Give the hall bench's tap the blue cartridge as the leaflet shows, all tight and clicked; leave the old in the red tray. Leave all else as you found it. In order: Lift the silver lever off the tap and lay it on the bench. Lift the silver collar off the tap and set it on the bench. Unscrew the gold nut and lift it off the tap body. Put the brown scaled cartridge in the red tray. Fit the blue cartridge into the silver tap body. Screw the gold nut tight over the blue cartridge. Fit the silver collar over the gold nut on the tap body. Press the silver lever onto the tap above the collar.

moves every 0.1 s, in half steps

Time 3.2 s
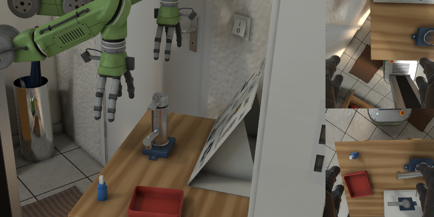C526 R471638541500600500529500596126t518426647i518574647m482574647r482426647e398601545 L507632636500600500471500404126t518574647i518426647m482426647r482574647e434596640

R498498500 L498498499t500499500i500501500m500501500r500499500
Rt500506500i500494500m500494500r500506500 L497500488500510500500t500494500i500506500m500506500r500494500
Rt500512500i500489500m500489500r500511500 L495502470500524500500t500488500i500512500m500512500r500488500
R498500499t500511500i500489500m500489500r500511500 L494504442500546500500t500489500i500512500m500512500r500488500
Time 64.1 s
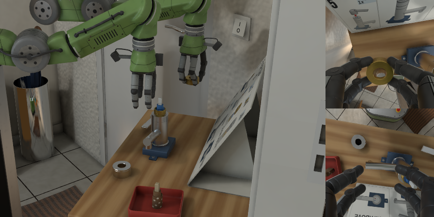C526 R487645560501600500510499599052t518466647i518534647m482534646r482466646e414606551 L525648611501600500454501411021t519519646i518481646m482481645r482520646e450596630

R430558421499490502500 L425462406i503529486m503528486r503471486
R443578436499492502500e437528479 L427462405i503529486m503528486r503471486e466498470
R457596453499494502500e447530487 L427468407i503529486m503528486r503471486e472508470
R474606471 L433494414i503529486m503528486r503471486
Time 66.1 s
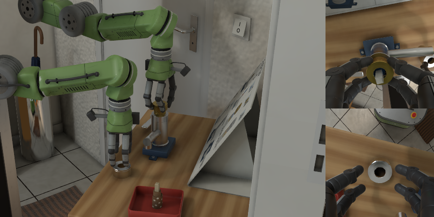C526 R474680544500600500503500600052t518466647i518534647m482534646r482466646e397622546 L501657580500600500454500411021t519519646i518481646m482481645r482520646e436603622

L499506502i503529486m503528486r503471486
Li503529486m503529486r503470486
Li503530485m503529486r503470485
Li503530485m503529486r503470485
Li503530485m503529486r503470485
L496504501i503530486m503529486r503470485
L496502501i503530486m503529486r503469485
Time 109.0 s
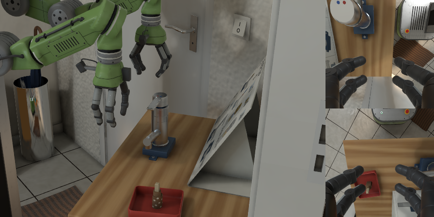C526 R469641530500600500529500596051t518467646i518534647m482534647r482466647e398605543 L493640609500600500405500531046t519531646i518469646m482470646r482531646e425604634

hold
hold
hold
hold
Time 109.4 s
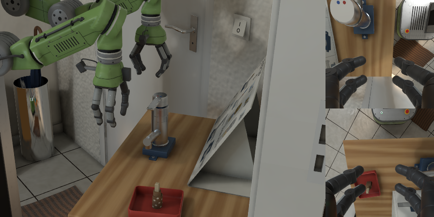C526 R469641530500600500529500596051t518467646i518534647m482534647r482466647e398605543 L493640609500600500405500531046t519531646i518469646m482470646r482531646e425604634

done
